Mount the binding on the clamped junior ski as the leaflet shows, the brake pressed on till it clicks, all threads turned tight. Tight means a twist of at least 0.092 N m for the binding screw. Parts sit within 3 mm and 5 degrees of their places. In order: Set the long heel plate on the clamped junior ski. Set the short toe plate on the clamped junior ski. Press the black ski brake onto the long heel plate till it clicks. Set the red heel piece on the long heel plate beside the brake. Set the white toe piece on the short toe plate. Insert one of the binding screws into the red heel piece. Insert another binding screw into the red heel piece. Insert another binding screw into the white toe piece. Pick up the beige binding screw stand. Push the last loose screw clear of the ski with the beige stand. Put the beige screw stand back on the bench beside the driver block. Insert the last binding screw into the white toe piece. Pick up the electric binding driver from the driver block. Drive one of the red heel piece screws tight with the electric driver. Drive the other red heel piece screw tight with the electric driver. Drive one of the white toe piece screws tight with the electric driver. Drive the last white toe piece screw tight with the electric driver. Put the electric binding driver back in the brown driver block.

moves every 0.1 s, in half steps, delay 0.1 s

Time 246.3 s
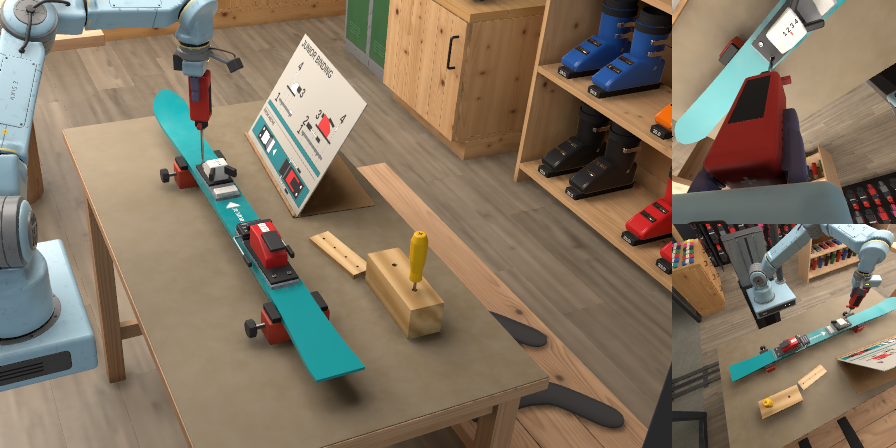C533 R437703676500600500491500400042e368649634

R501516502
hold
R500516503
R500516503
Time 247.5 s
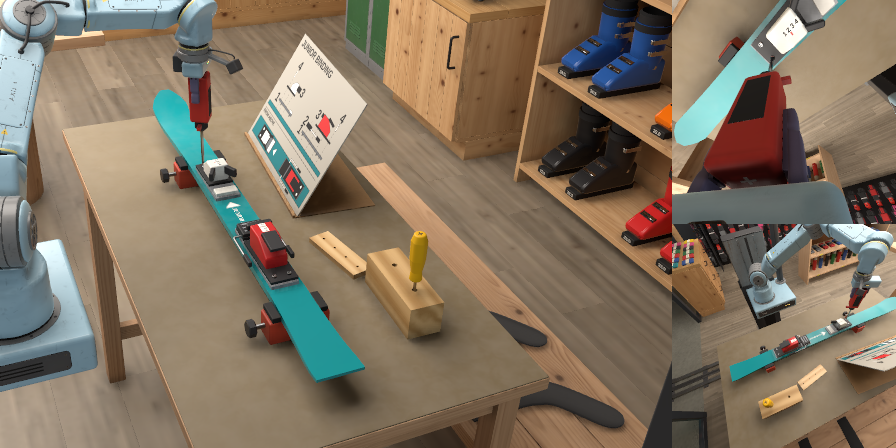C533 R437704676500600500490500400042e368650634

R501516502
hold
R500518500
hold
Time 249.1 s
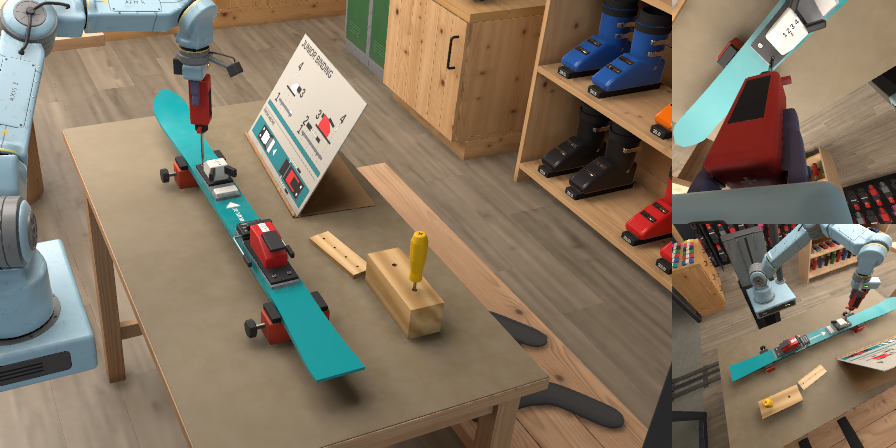C533 R437705676500600500490500400042e367650634

hold
R501500502500500500500
hold
hold
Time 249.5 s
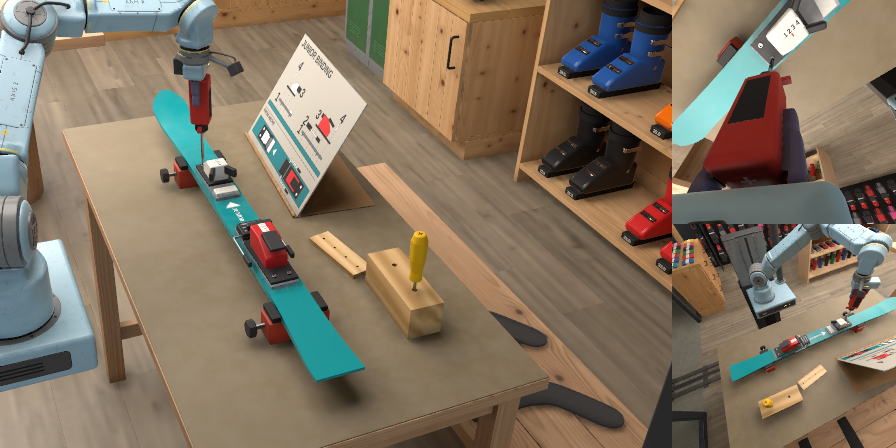C533 R437705677500600499493499400042e367650634

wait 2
R500498500
R500488500
R500476500
R500464500
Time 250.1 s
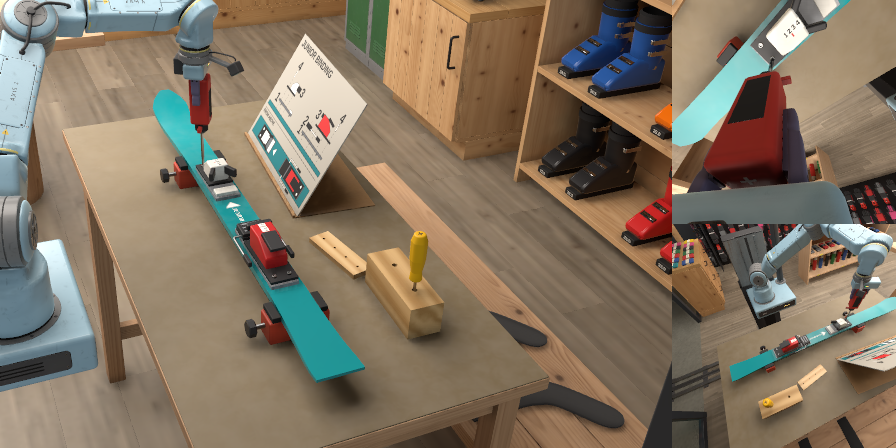C533 R437705677500600499492499400042e368650634

R500454497
R499442496
R499432496
R499458498
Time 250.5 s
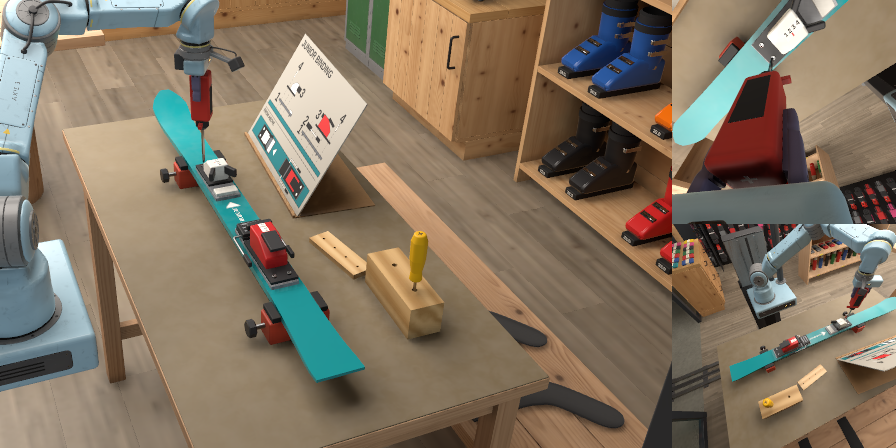C533 R437696676501600500490500400042e369646632

R499472506
R497468500
R498474497
R500488500
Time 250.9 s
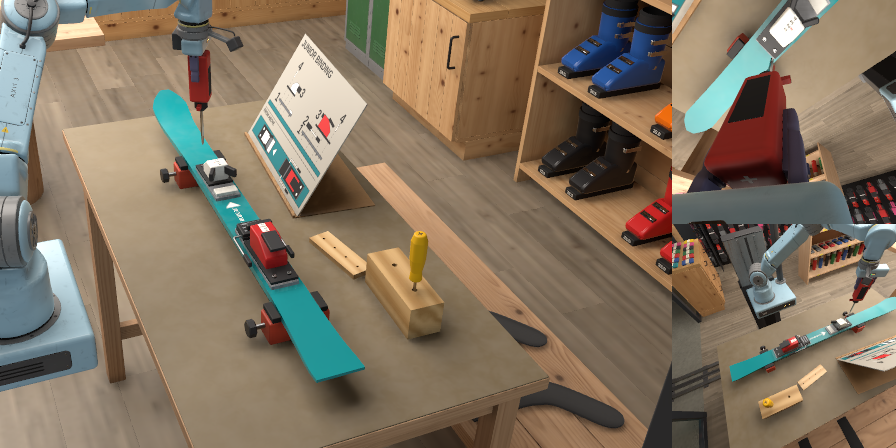C533 R437690677500600500490500400042e370644630

hold
hold
hold
hold
B500499500
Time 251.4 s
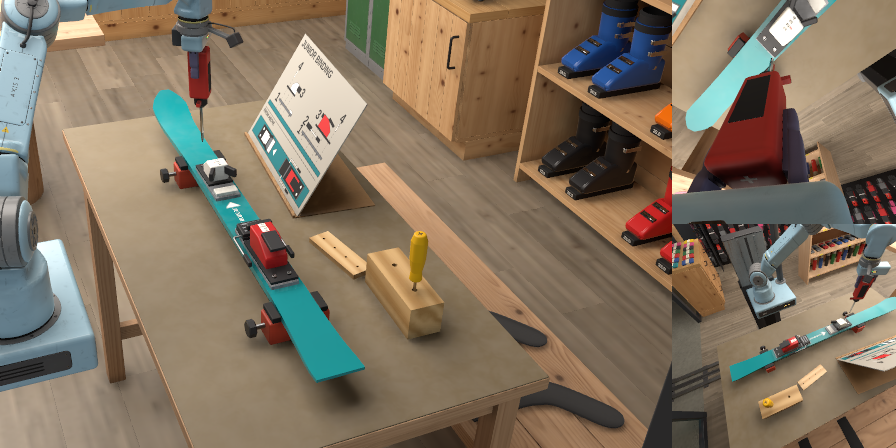C533 R437690677500600499490499400042e371643630

B500492500
B500478500
B500462500
B500451500
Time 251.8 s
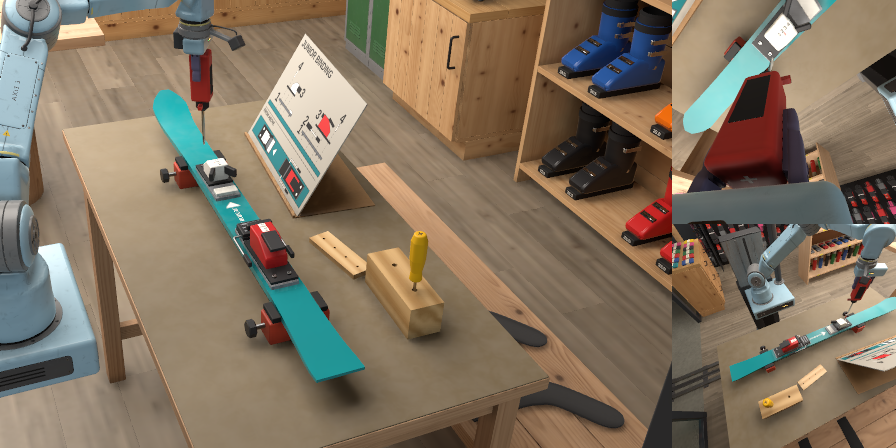C533 R442690667500600499491499400042e374644622

B500447500
B500448500
B500455500
B500467500
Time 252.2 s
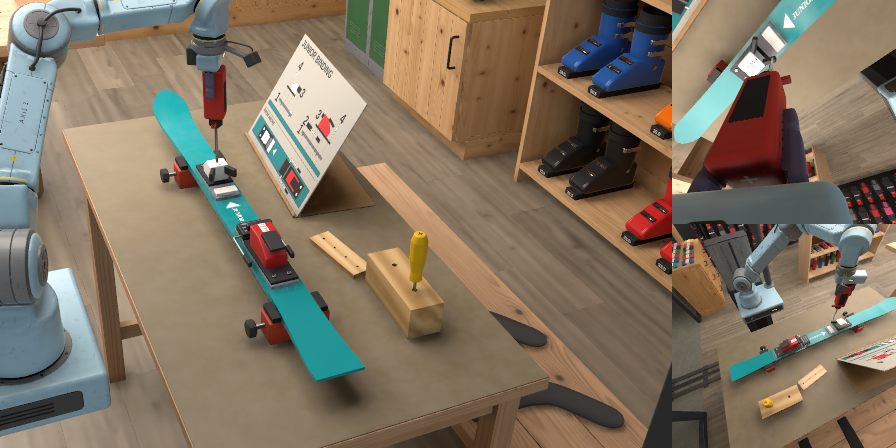C533 R450690648500600500490500400042e383643602

B500482500
hold
hold
hold
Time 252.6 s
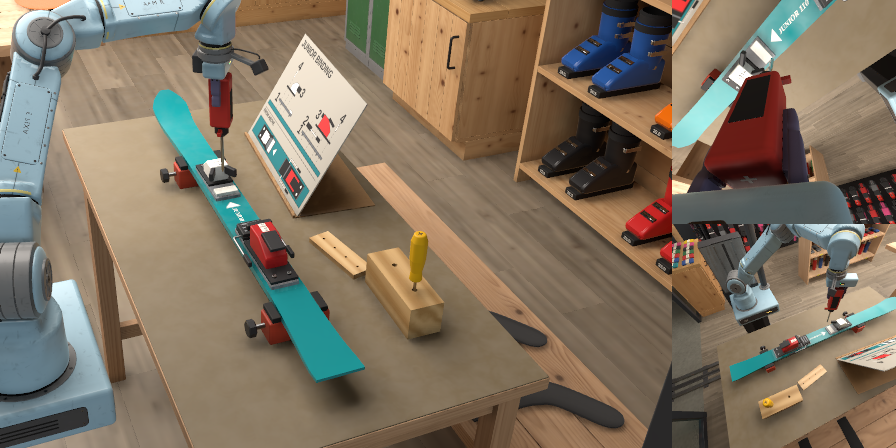C533 R452690645500600499491499400042e385644598

hold
hold
hold
R512496493500504500500
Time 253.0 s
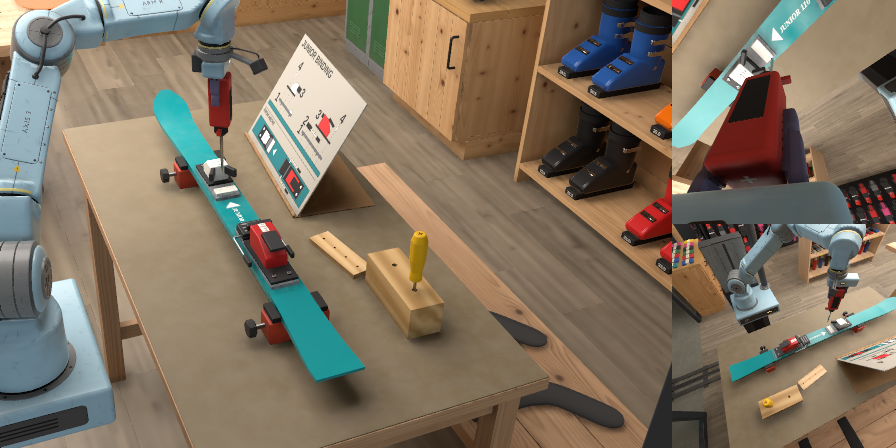C533 R452690645500600499490499400042e385644598

R528494484500510500500
R550500470500518500500
R567508460502524499500
R586514451502530499500
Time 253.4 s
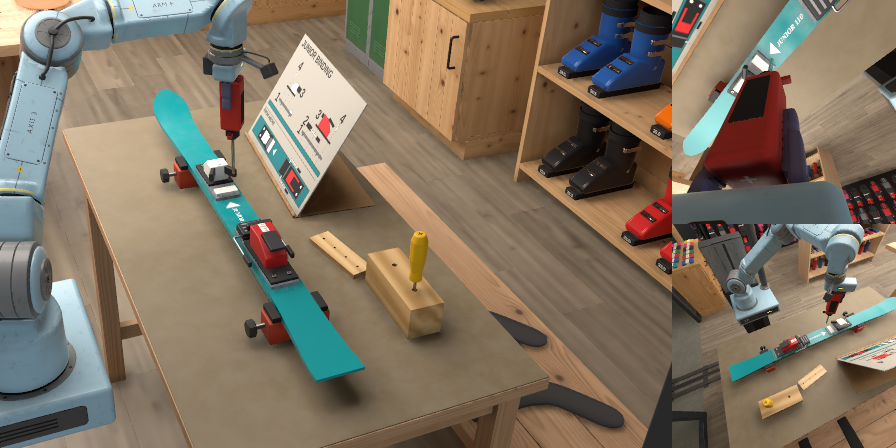C533 R461690639500600499478499402042e391644598

R596514445500534500500
R600516443500536500500
R598516444502536499500
R600516443502536499500
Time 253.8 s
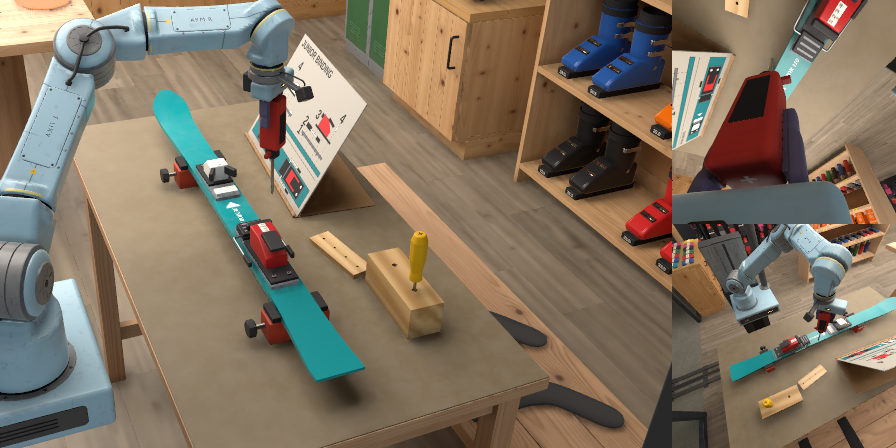C533 R483694627500600500453500412042e407648598

R600516443500536500500
R598516444500536500500
R597514443502534499500
R598516441502534499500
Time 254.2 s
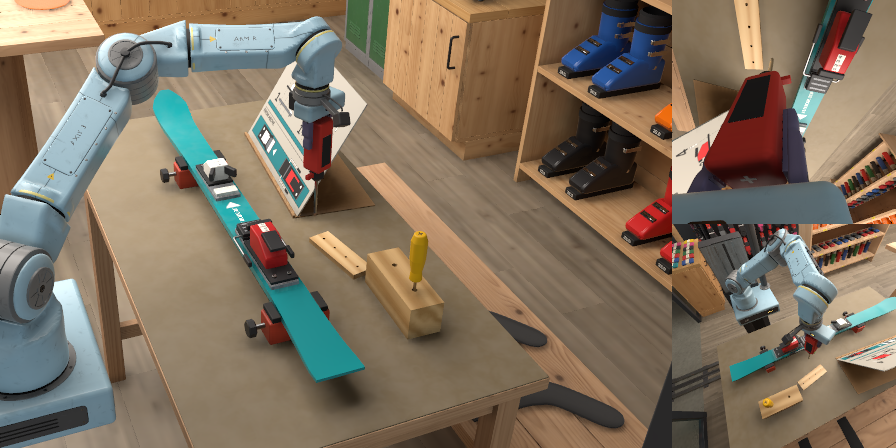C533 R504698615500600500431500427042e426653595

R598516444502534499500
R593516448500534500500
R589512449500532500500
R583512451500530497500
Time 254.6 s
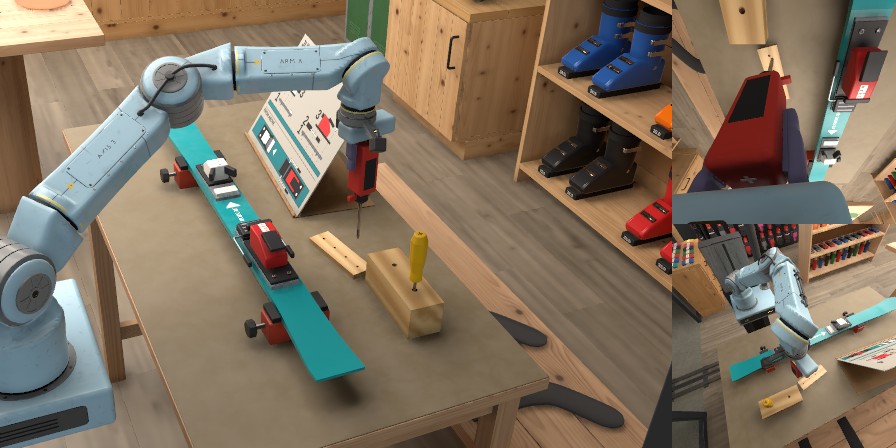C533 R525702603499600500415499447042e446660585

R573510458500526497500
R553508470500520500500
R537506480500514500500
R519502488
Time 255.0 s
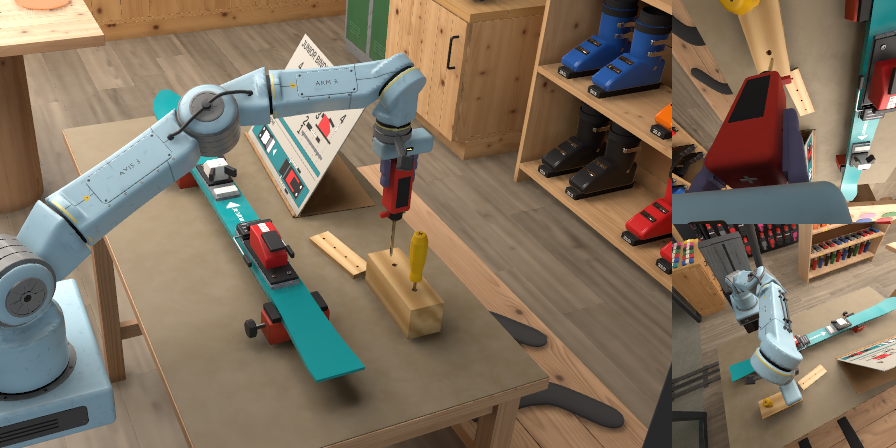C533 R537704596500600500408500461042e459666576

R505498496502502499500
hold
hold
hold
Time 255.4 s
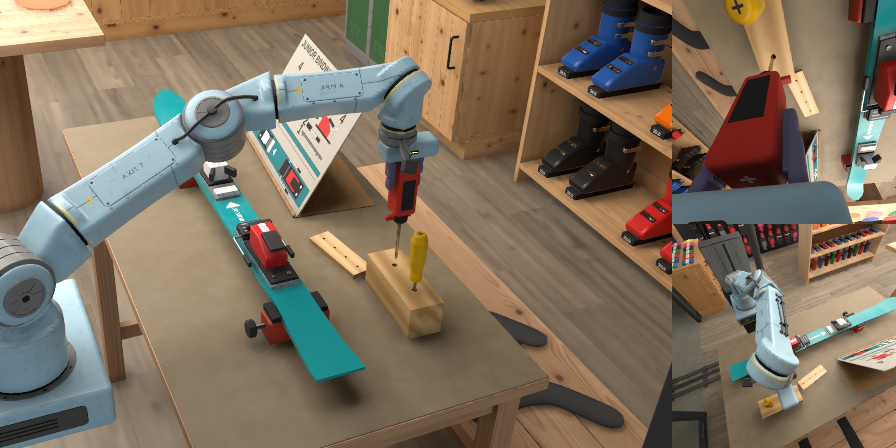C533 R538704595500600500408500462042e460666575

hold
hold
R500496503
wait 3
R500508500499500498500
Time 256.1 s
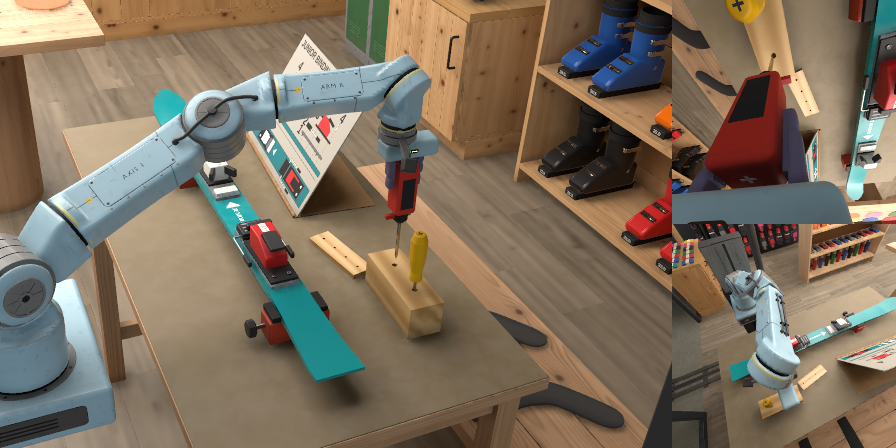C533 R538704596500600501408500462042e460666575

R500516503
R498518504
R498516501
R500516500500500500500e500502503
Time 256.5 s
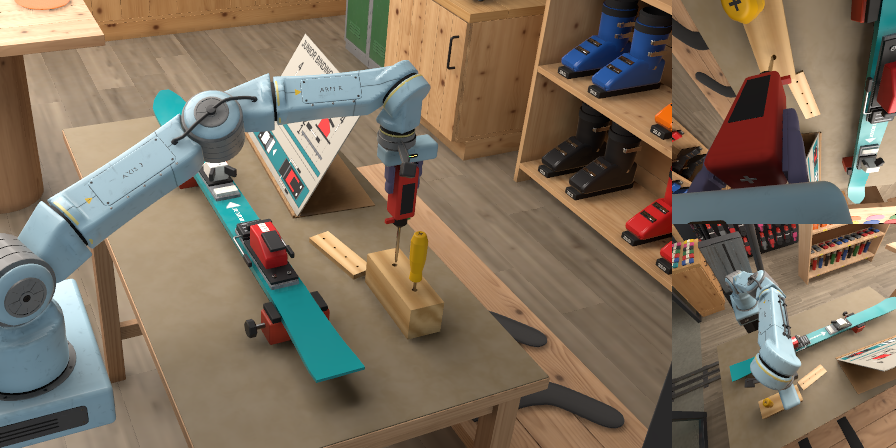C533 R538708596500600500408500462042e459667577

R500514500
R500506500
hold
R500498500
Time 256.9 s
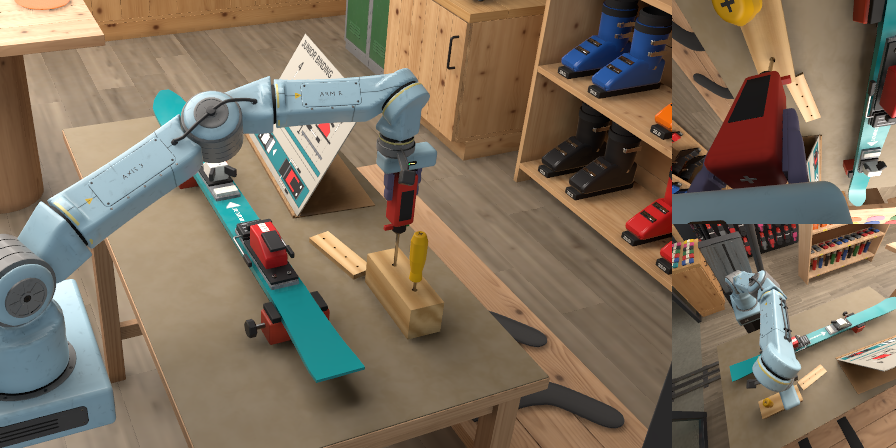C533 R538710596500600500408500462042e459668578

hold
R500500500
R500514500
R500530500
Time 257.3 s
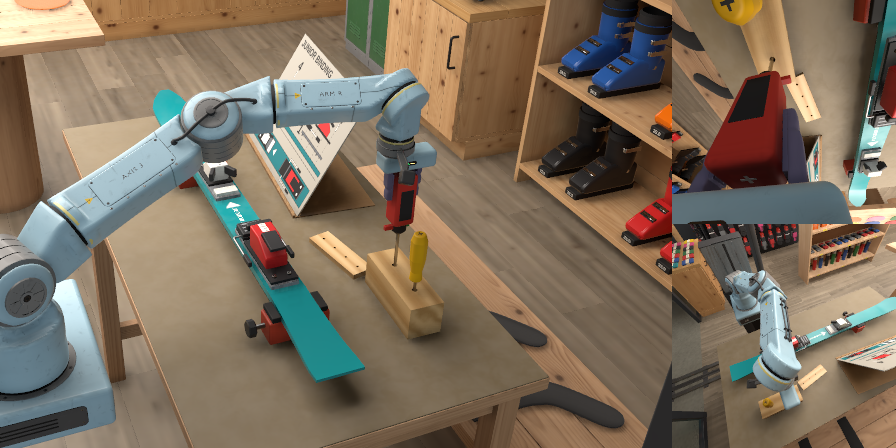C533 R538711596500600500408500462042e458668578

R500542500
R500546500
R501538502
R500522500
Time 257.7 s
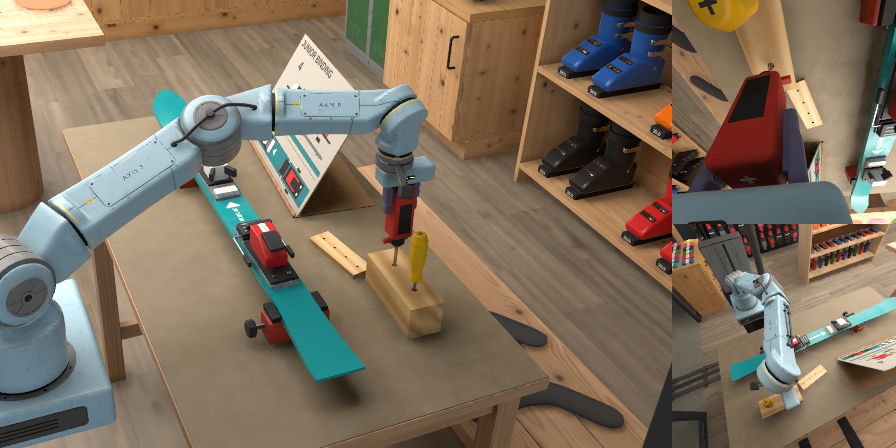C533 R538720596500600500408500462042e457672582

R500516500
R500512500
R500506500
R500500500
